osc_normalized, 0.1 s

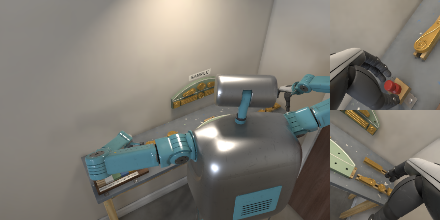R 369 -431 239, 0 0 -100, 100 0 0, 96, tips 15 -12 123, 21 106 124, 4 106 125. L 419 426 52, -1 0 -100, -100 4 1, 38, tips 15 -20 125, 24 -73 125, 7 -73 126. Base. Camera -561 404 1151, 75 -14 -65, -23 -97 -4

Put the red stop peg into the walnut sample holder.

[0.000, 0.000, 0.000, 0.000, 0.000, 0.000, -1.00, 0.000, 0.000, 0.000, 0.000, 0.000, 0.000, 0.000, 0.000, 0.000, 0.000, 0.000, 0.000, 0.000, 0.000, 0.000, 0.27, 0.001, -0.021, 0.000, 0.000, 0.014, 0.000, -0.003, 0.022, 0.000, 0.000, 0.000, 0.000]
